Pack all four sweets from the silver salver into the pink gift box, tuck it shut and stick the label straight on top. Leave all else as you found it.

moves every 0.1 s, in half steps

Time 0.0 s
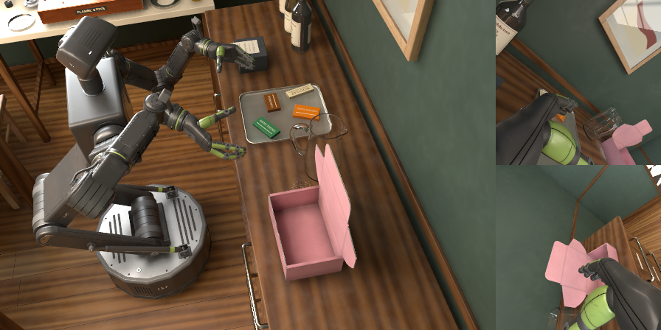C553 R483732458596509525521533408096t515488623i521606624m504606625r487607622l472604602e400725404 L478769562530504405405498470096t515512623i521394624m504394625r487393622l472396602e396829611

R499498502 L499498502
R499494502 L499494502
R499480502e500482500 L499482502e500482500
R499464502e500466500 L500466500e499466498
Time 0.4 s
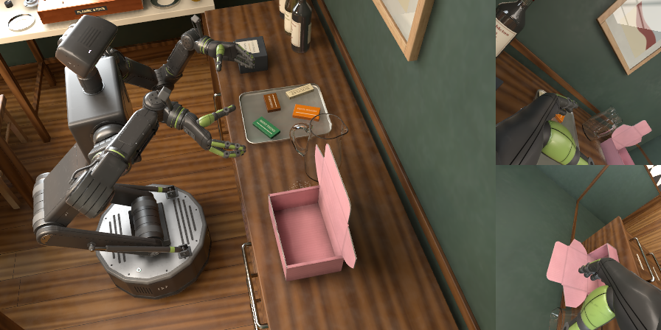C553 R483729458596509525521533408096t515488623i521606624m504606625r487607622l472604602e400723404 L478766562530504405405498470096t515512623i521394624m504394625r487393622l472396602e397828611

R500450500e498456501 L500452500e502454499
R500448500e498456501 L501448502e505454503
R499450502e498456501 L499450502e502454501
R499454502e500456500 L499454502e500458500
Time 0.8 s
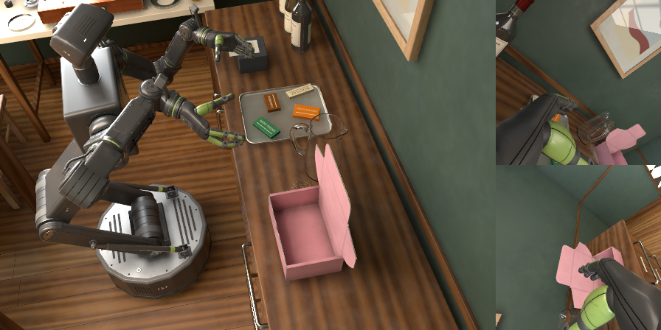C553 R483719458596509525521533408096t515488623i521606624m504606625r487607622l472604602e399714404 L478756562530504405405498470096t515512623i521394624m504394625r487393622l472396602e397818611

R499456502e500456500 L499456502e500458500
R499458502e500458500 L498458501e498460501
R499468502e504462499 L498468501e491464498
R498484501e505478497 Le491480496
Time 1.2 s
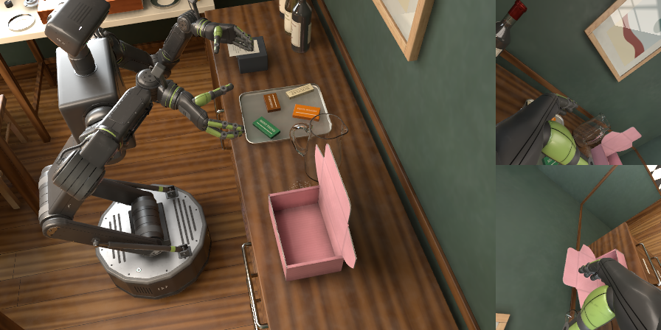C553 R483711458596509525521533408096t515488623i521606624m504606625r487607622l472604602e400704404 L478748562530504405405498470096t515512623i521394624m504394625r487393622l472396602e397809611

hold
hold
hold
hold
L499496502
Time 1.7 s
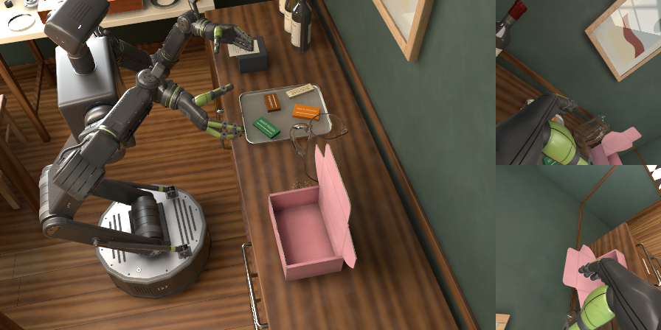C553 R483711458596509525521533408096t515488623i521606624m504606625r487607622l472604602e400704404 L478749562530504405405498470096t515512623i521394624m504394625r487393622l472396602e396809611

B500496499
B500489498
B499480496
B499472494
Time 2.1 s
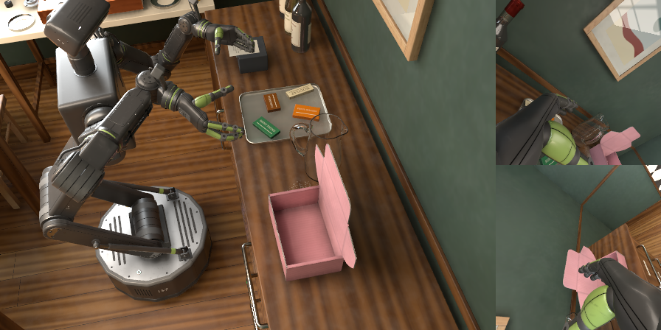C553 R483711455597509525520533408096t515488623i521606624m504606625r487607622l472604602e400704400 L479749558529503404404498471096t515512623i521394624m504394625r487393622l472396602e398808607

B499464493
B499457492
B499450490
B498446489
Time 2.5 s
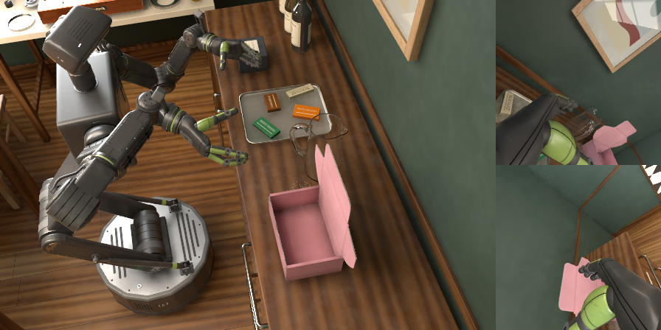C553 R486711433597509522518533407096t515488623i521606624m504606625r487607622l472604602e402704381 L485748537527504404404498473096t515512623i521394624m504394625r487393622l472396602e404808588

B498442488
B498439488
R497498499 B498438488
B498438488
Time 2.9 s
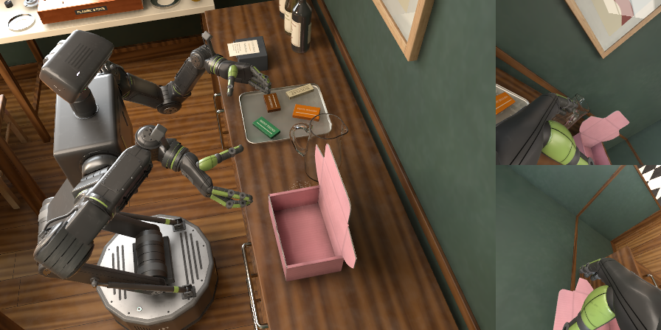C553 R489711403598509519515533407096t515488623i521606624m504606625r487607622l472604602e403704355 L491748507523504403403498476096t515512623i521394624m504394625r487393622l472396602e413808561

B498439488
B498441488
B498444488
L497498503 B498449489
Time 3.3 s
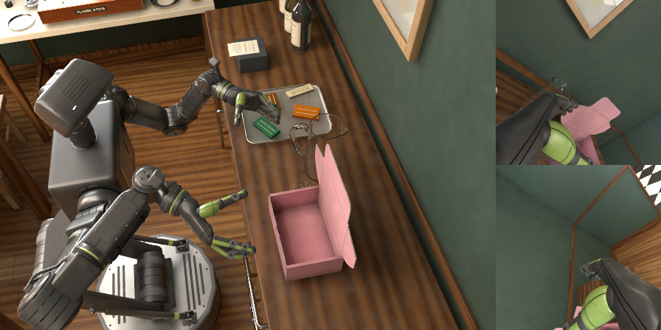C553 R491711373598509515511534407096t515488623i521606624m504606625r487607622l472604602e402704329 L497748477520504402402498480096t515512623i521394624m504394625r487393622l472396602e420808535

B499454491
B499460492
B499467494
B499475495
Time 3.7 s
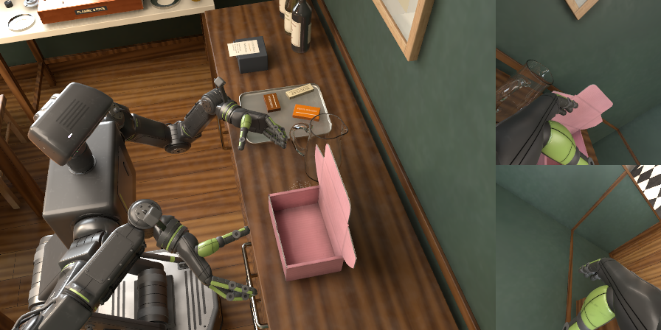C553 R491711353599509513509534406096t515488623i521606624m504606625r487607622l472604602e402703311 L500748456518504402402498482096t515512623i521394624m504394625r487393622l472396602e425809516

B500484497
B500492498
hold
hold
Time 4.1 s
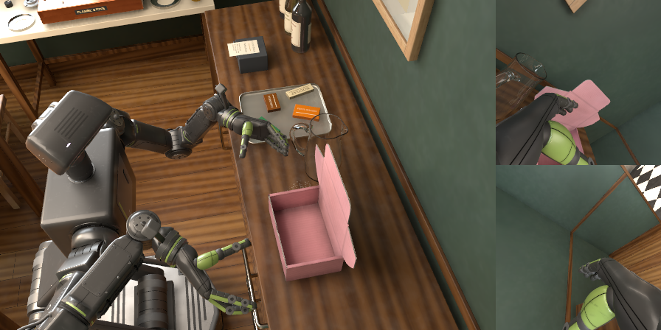C553 R491711348599509512509533406096t515488623i521606624m504606625r487607622l472604602e402703306 L501748451517504402401498483096t515512623i521394624m504394625r487393622l472396602e426809511

hold
hold
hold
hold
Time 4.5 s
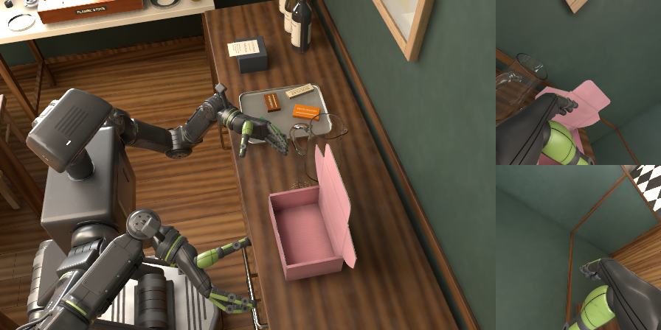C553 R491711348599509512509533406096t515488623i521606624m504606625r487607622l472604602e402704306 L501748451517504402401498483096t515512623i521394624m504394625r487393622l472396602e426808511

hold
hold
E504500
E523502
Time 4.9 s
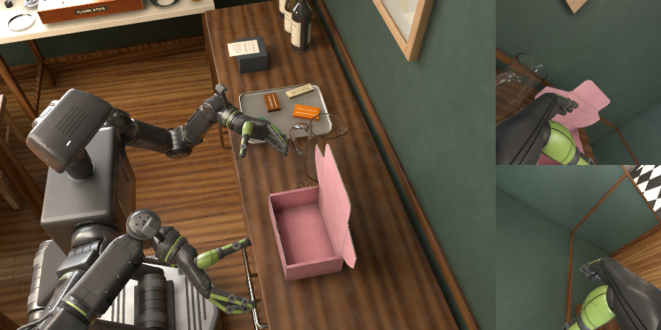C553 R491711348599509512509533406096t515488623i521606624m504606625r487607622l472604602e402704306 L501748451517504402401498483096t515512623i521394624m504394625r487393622l472396602e426808511

E554505
E587508
E608511
E612511
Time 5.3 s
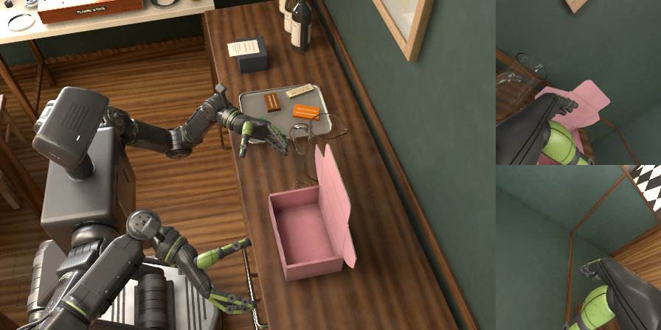C553 R491711348599509512509533406096t515488623i521606624m504606625r487607622l472604602e402704306 L501748451517504402401498483096t515512623i521394624m504394625r487393622l472396602e426808511

E595509
E563506
hold
hold
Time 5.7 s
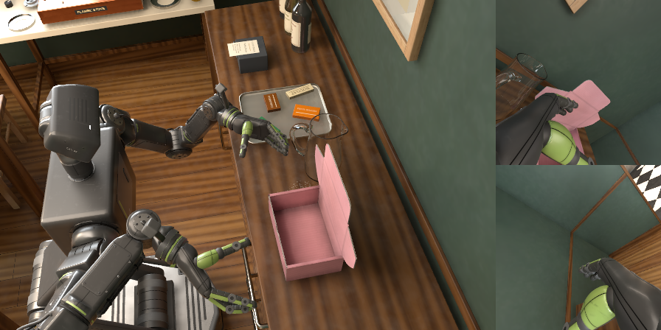C553 R491711348599509512509533406096t515488623i521606624m504606625r487607622l472604602e402704306 L501748451517504402401498483096t515512623i521394624m504394625r487393622l472396602e426808511

hold
hold
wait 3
Li499500500m500504500
Li498500500m500524497r500516501l500505502
